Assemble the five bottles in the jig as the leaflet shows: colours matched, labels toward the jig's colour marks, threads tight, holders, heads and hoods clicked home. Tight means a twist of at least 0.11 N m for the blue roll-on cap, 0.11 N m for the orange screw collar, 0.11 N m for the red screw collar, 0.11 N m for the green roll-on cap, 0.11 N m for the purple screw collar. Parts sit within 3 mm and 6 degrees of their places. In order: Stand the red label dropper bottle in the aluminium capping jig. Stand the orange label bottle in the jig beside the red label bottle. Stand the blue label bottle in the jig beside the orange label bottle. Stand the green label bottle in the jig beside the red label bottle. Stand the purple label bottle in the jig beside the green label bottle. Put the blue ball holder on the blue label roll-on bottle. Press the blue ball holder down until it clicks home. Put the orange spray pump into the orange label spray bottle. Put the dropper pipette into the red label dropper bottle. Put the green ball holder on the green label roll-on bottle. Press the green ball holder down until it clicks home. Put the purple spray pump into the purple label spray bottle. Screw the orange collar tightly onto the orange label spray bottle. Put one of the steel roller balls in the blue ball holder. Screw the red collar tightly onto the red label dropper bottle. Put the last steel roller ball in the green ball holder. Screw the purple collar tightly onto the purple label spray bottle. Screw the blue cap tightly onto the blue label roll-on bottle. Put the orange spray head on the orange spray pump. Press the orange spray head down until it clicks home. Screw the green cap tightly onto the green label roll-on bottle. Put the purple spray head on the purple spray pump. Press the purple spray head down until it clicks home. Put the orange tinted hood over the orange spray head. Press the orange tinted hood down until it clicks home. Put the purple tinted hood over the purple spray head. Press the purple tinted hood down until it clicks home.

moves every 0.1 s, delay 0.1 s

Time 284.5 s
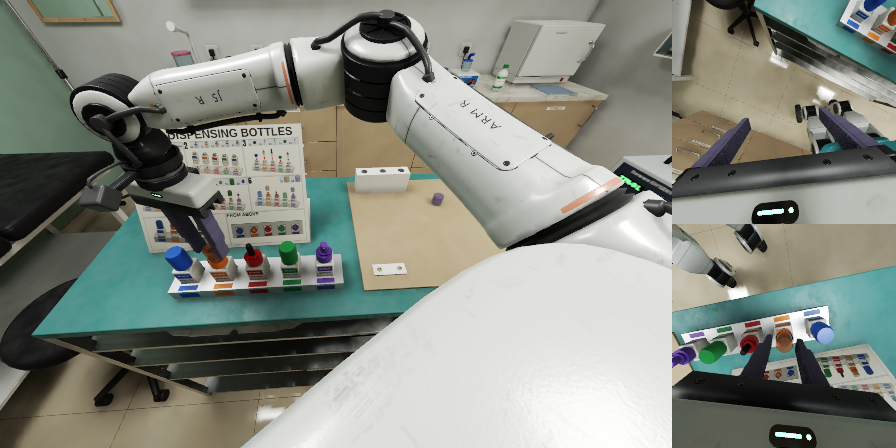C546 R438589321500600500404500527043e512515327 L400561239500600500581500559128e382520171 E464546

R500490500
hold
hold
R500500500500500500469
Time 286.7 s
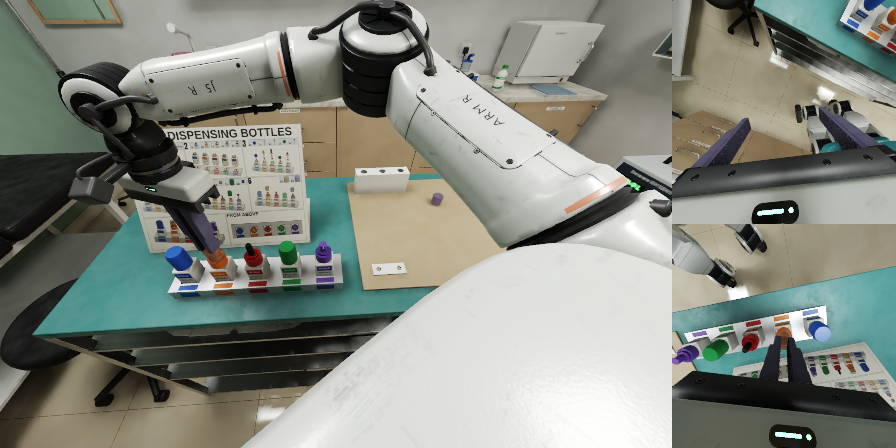C546 R437588321500600500404500527012e512514327 L399561239500600500581500559128e382520172 E464546

R501499500
R502492501
R506484503500499500533
R522483510
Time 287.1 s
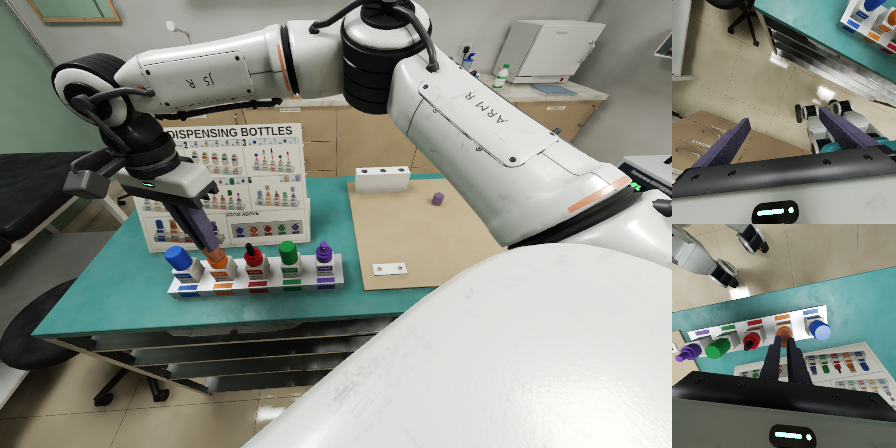C546 R440583322501600500403501526012e513512326 L400561239500600500581500559128e382520171 E464546

R537486518500499500500
R546494523499499500500
R548502524499498500500
R549507524500498500500
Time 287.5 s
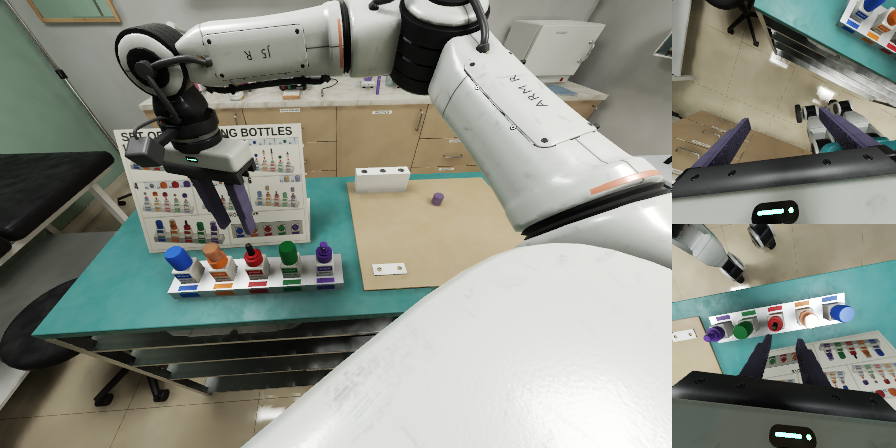C546 R460582332500600500403500524045e532510334 L400561239500600500581500559128e382520171 E464546

R548508523500498500500
R548508523500498499500
R549509524
R549509524500499499500
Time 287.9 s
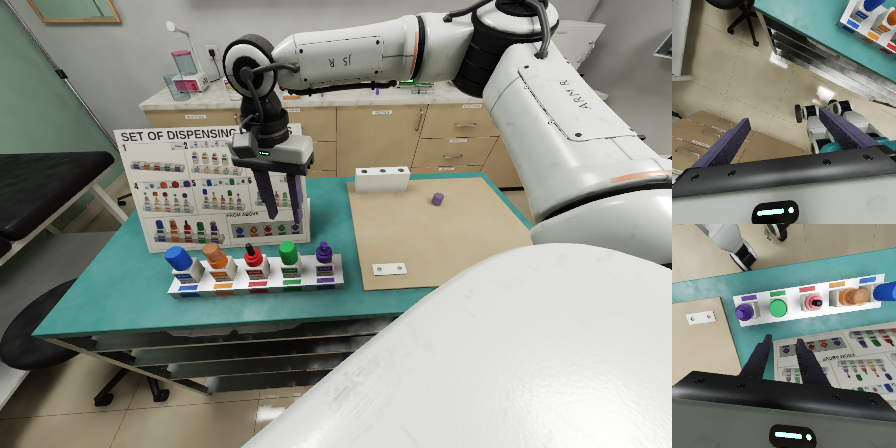C546 R479585341500600500402500521045e554513338 L400561239500600500581500559128e382520171 E464546

R548508524500498499500e544508498
R548508523500498499500e543508495
R548509523e541510493
R549509524500498499500e539512491
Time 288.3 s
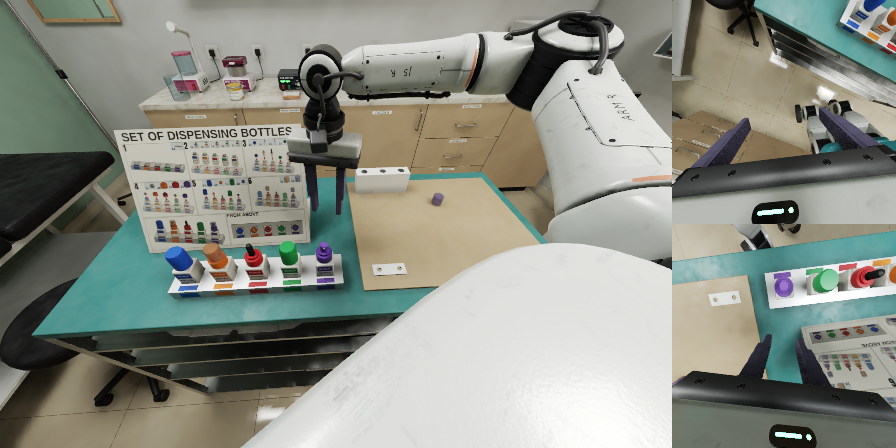C546 R503590353500600500402500519045e574518336 L400561239500600500581500559128e382520171 E464546

R549508524e538514489
R549509523500499500500e536514487
R548509523500498500500e532512486
R548509524
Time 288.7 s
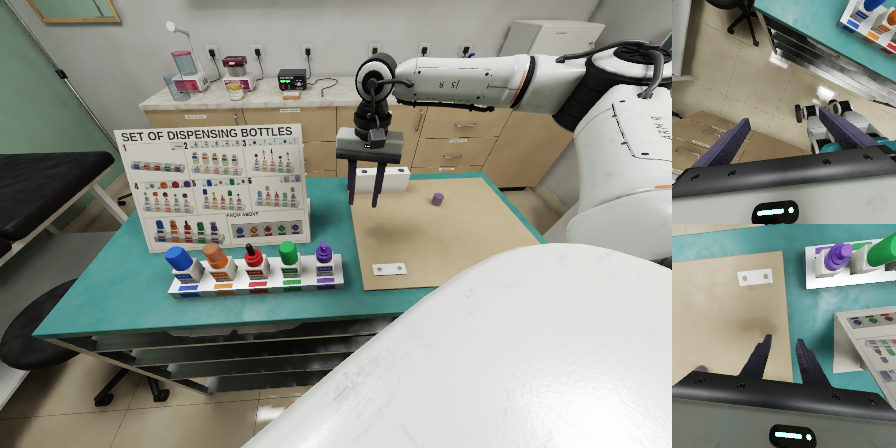C546 R522593362499600500401499516045e590524330 L400561239500600500581500559128e382520171 E464546

R548509524500499499500
R548510523500498499500
R548511524
R548512524501498499500
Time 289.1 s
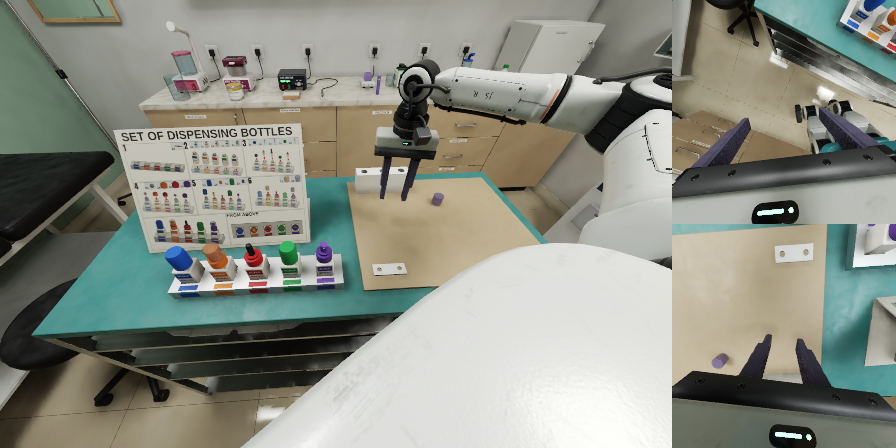C546 R543597373500600499401500514045e600530324 L400561239500600500581500559128e382520171 E464546

R548511523
R548511523500499500500
R548512523500498500500
R546512523
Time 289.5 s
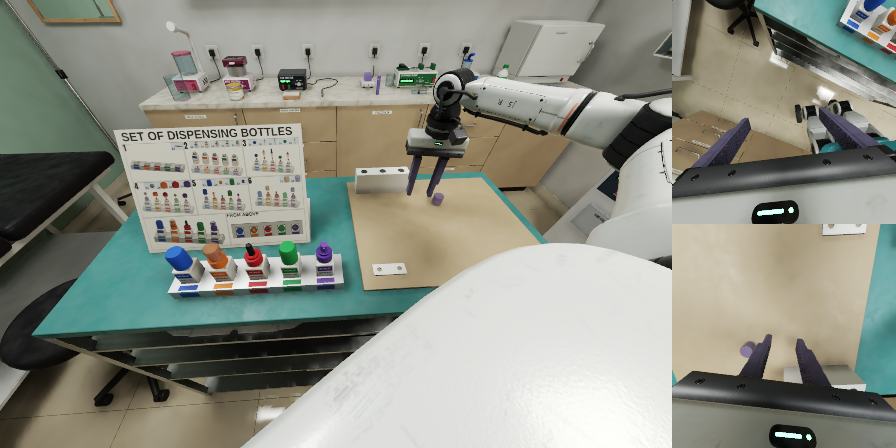C546 R565602383499600499401500511045e605533320 L400561239500600500581500559128e382520171 E464546

R543510522501499499500
R533507517501499499500
R521505511
R509502506
